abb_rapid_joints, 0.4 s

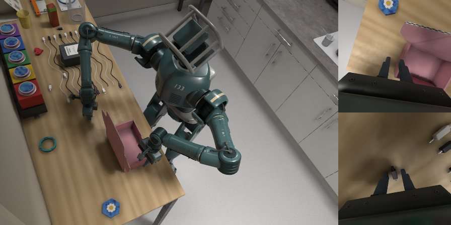R joints 101 51 -124 110 -92 65 100, 415 -245 16, -2 -1 -100, -68 -74 2, 34. L joints 121 49 -122 129 -94 67 73, 401 180 146, 26 -2 -96, -8 -100 0, 24. Torso joints 416. Base. Camera 824 510 1415, -46 -30 -83, -73 66 17
T_ROB_R: MoveAbsJ [100.6,50.7,-123.9,109.7,-91.6,64.7,99.8], vmax, fine, tool0;
T_ROB_R: g_MoveTo 34.3;
T_ROB_L: MoveAbsJ [121.4,48.8,-121.9,128.7,-93.7,67.1,73.2], vmax, fine, tool0;
T_ROB_L: g_MoveTo 24.1;
Set_torso [415.7];
Set_base [0.0,0.0,0.0];

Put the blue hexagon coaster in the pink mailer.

T_ROB_R: MoveAbsJ [105.5,52.6,-121.1,111.8,-87.4,70.3,98.6], vmax, fine, tool0;
Set_base [-0.1,0.2,0.0];
